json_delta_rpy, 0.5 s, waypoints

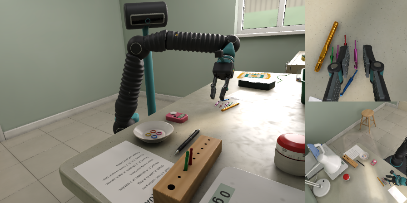R 322 384 35, 53 -42 -73, -62 -78 0, 21. Camera 991 91 261, -95 7 -32, 10 99 -8

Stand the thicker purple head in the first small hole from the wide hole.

{"arm": {"position": {"x": 0.1, "y": 0.6, "z": -13.7}, "rotation": {"roll": 0.0, "pitch": 0.1, "yaw": 0.0}, "grip": 0.11}}
